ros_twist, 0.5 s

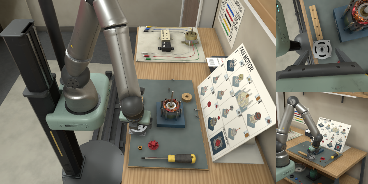R 300 -133 54, 5 37 -93, 99 -16 -1, 92. Base. Camera 342 -717 802, -5 72 -69, 100 5 -2

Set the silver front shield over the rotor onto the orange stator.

twist: {linear: {x: 0.002, y: 0.018, z: -0.041}, angular: {x: 0.00, y: 0.00, z: 0.00}}
gripper: {position: 0.067}
cmd_vel: {linear: {x: 0.000, y: 0.000}, angular: {z: 0.000}}
